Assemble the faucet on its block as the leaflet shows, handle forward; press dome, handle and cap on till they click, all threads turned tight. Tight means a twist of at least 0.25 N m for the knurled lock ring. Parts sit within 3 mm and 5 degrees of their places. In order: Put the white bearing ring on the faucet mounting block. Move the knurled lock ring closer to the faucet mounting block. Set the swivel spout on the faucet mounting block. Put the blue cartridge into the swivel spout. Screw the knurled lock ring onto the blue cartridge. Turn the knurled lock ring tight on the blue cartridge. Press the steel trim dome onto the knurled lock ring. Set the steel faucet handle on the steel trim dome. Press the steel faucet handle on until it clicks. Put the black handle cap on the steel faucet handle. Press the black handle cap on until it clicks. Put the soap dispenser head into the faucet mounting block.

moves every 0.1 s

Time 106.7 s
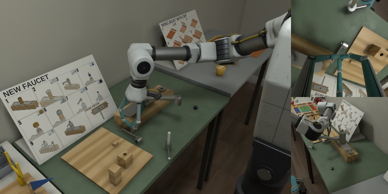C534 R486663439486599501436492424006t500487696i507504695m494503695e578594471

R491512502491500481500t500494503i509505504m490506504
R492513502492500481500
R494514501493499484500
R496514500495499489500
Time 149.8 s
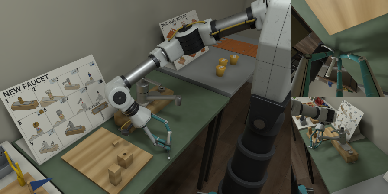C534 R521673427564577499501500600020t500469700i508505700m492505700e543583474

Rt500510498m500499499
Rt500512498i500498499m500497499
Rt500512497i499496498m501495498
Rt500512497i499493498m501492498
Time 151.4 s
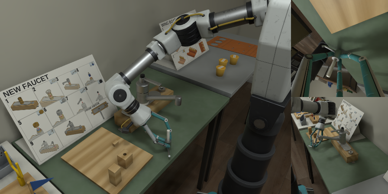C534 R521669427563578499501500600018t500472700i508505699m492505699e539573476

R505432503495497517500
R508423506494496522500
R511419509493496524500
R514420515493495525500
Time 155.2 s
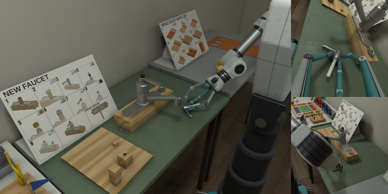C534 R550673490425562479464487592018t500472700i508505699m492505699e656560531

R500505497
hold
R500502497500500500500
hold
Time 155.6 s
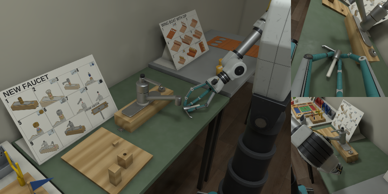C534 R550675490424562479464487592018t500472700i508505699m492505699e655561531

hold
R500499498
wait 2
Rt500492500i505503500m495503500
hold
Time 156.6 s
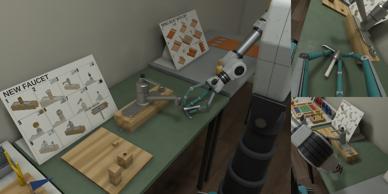C534 R550675490424562479464487592035t500458700i513508699m488508699e655561531

Rt500499500m500499502
hold
Rm498499501
hold
Rm496500499
Rm495501499
Rm495501499
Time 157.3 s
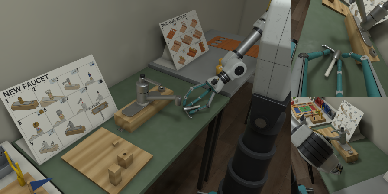C534 R550675490424562479464487592036t500457700i513508700m488507698e655561531

hold
R500498498t500503500i511506500m488507501
R501490499t500509500
R503481501500501499500t500513500
R503477501498503496500t500501499i501501499m495502501
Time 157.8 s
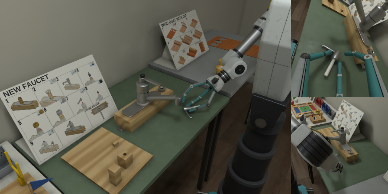C534 R551673490424562479464488593045t500466700i523514700m477513699e657559531

R502477500495506493500t500502498i493496497m506496498
R499482498493510490500t500508497i485491495m515491495
R498488495491512487500t500504501i503502501m497501501
R498492494490514485500t500502502i509505503
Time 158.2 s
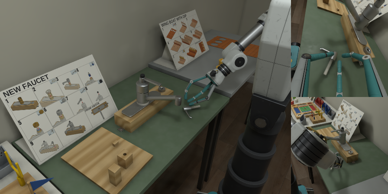C534 R551667491429568481472497596028t500472698i514508697m486508697e662556529

R497493493490516484500t500500502
R495493494491517484500t500502500
R495494495492518484500
R495494495492519484500
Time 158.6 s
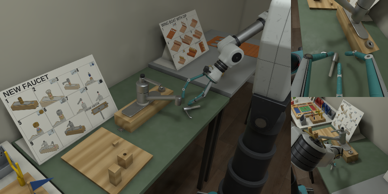C534 R551666490438577485489511599042t500472700i524514700m476514700e664559528

R496495495492519484500
R495496494493520484500
R495497494494520485500
R495497494495520485500
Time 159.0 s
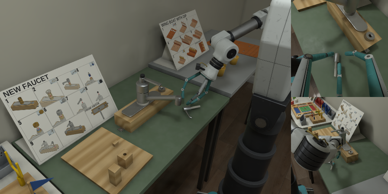C534 R550666489450586490513519597042t500472700i524514700m476514700e658563529

R495497494495521485500
R495497494496521486500
R495498494496521486500
R495499494497521486500
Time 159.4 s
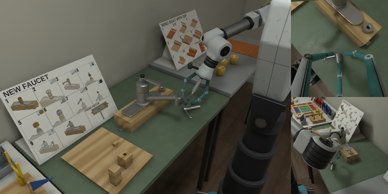C534 R549666488462592495537520591042t500472700i524514700m476514700e650567531

R495500494498522486500
R495500494499522487500
R495500495500522487500
R496501495500522487500
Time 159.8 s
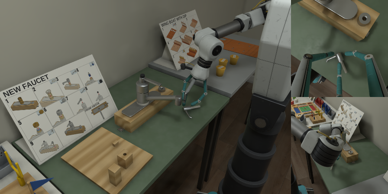C534 R549666487476597501560515579042t500472700i524514700m476514700e639573532

R496501495501523488500
R496502495502523488500
R496502495503523488500e464513498
R496502496504523488500
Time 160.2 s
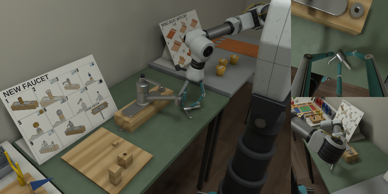C534 R548667486490599506579505561042t500472700i524514700m476514700e628578531

R496502496504523489500
R496503496505523489500e466510495
R497504497506522490500e466507495
R497512498505517492500
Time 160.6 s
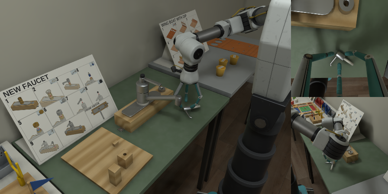C534 R548668486502599511590494542042t500472700i524514700m476514700e616581529

R499520498504512494500
R500521498
R501517498
R500510499
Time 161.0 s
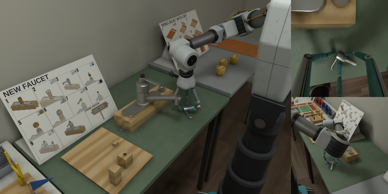C534 R548674486510598514595486529042t500472700i524514700m476514700e611585527

hold
hold
R500501499
Rt500499500
hold
Rt500498501
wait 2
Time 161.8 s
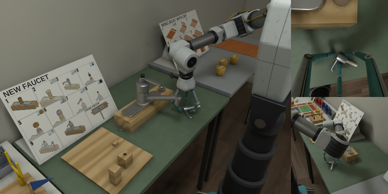C534 R548676486510599514595486529042t500473699i524514700m476514700e611585527

Rt500498500i494496500m506497500
Rt500507500
Rt500506501i494496500m507497500
Rt500504502i493496500m507496500
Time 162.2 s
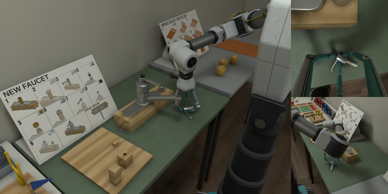C534 R548676486510599514595486529029t500479700i519510700m482510700e611585527

Rt500503501i493497500m507496500
Rt500501501i492497500m507496500
Rt500499500i490498499m509496499
Rt500497499m509497498
Rt500496498
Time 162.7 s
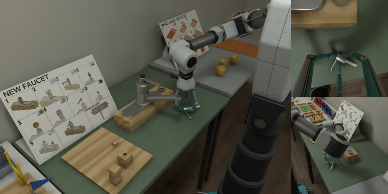C534 R548676486510598514595486529026t500479700i517508702m483508701e611585527

Rt500496498
Rm508499498
hold
hold
R500487499
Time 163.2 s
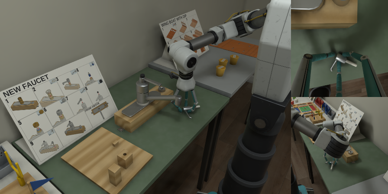C534 R548676486510598514595486529028t500475698i517508702m483508701e611585527

R500475499498499502500
R499467502493497505500
R499467505488494509500
R497471508483492511500
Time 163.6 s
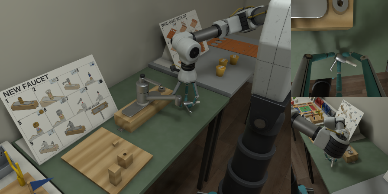C534 R547667487504600507594494534029t500475698i517508702m483508701e616581529

R495474511482491513500
R493476512481491515500
R492477513482491516500
R491478515482491516500
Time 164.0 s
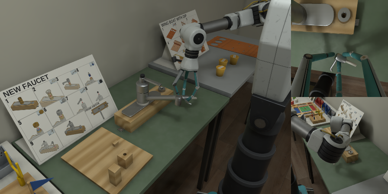C534 R545661489492599488590512541029t500475698i517508702m483508701e631574532

R489479516482491517500
R488480517483491517500
R488481516483492518500
R488482517484492518500
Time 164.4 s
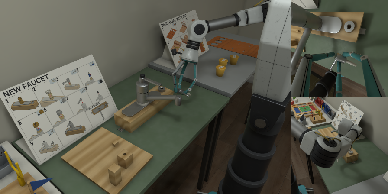C534 R540654492477592468582536545029t500475698i517508702m483508701e643571531

R488483517484492519500
R487484517484492519500
R487484517484493520500
R487485517485493520500
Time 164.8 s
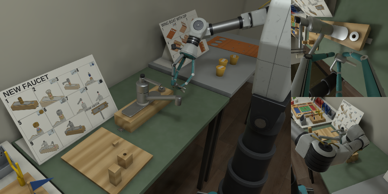C534 R535648497462577448566562543029t500475698i517508702m483508701e649573529

R486486518485494521500
R486486517486494521500
R486487517486495521500
R486487516486495521500
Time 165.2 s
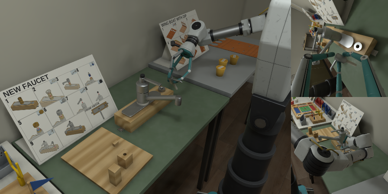C534 R530642502452557434548581535029t500475698i517508702m483508701e649578527

R485488516486495521500
R484489516486496522500
R484490516487497522500
R484491516487497522500
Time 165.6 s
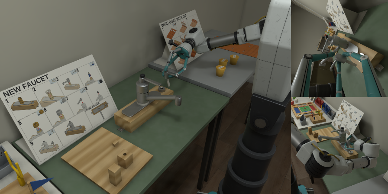C534 R524638507444534424526594523029t500475698i517508702m483508701e644588524

R485493515487498521500
R488497511490499516500
R492502506494499510500
R496503502497500505500
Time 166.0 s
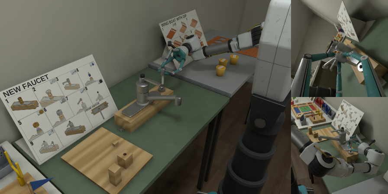C534 R520636511442516420510599513029t500475698i517508702m483508701e635596520

hold
R499501499
hold
hold
hold
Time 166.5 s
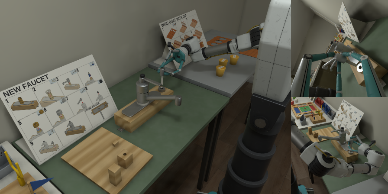C534 R520637511441515421509599512029t500475698i517508702m483508701e633597520

hold
hold
R501499498
R501498499
hold
R501498499
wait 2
R501505497501501500500
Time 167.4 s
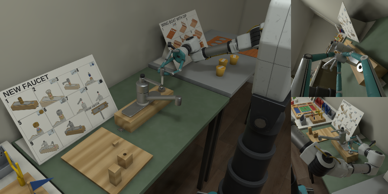C534 R520637511441515421509599512029t500475698i517508702m483508701e634597520

R501511497
R501514496502502500500
R500513497
R500510497
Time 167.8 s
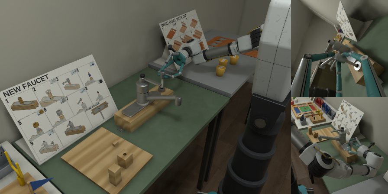C534 R520641511440516422509599514029t500475698i517508702m483508701e634598519

R500508498
R500508498
R500508498
R500506499
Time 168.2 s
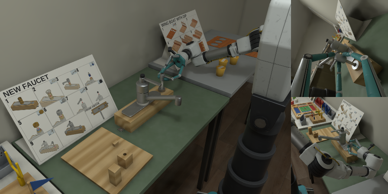C534 R520644511440516422509599514029t500475698i517508702m483508701e633600518

R500504499
R500502499
hold
hold
